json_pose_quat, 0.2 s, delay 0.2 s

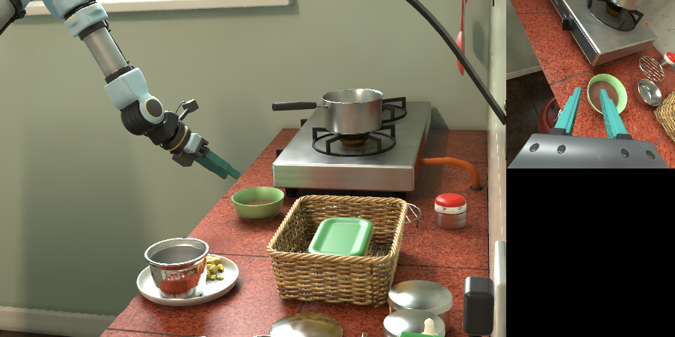R 615 -553 93, 49 -54 -68, -56 -80 23, 36. Camera -879 -1079 627, 91 28 -32, 28 -96 -7
{"arm": {"position": [0.615, -0.553, 0.093], "rotation": [0.216, 0.887, -0.234, 0.335], "gripper": 0.036}}

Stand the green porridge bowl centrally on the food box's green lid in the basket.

{"arm": {"position": [0.616, -0.554, 0.090], "rotation": [0.219, 0.886, -0.236, 0.335]}}
